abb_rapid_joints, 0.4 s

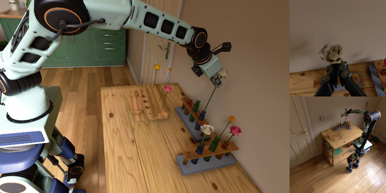R joints 43 45 57 83 135 -27 14, 773 -37 1168, 70 16 -70, 16 -98 -7, 3. Torso joints 427. Base. Camera 319 -539 1491, 22 78 -58, 97 -21 9
MoveAbsJ [43.3,45.0,56.6,83.1,135.4,-26.9,13.7], vmax, fine, tool0;
g_MoveTo 3.3;
Set_torso [427.3];
Set_base [0.0,0.0,0.0];

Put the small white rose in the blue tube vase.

MoveAbsJ [41.6,44.9,53.8,84.6,133.4,-25.1,15.7], vmax, fine, tool0;
g_MoveTo 0.5;
Set_base [0.0,-0.2,0.0];
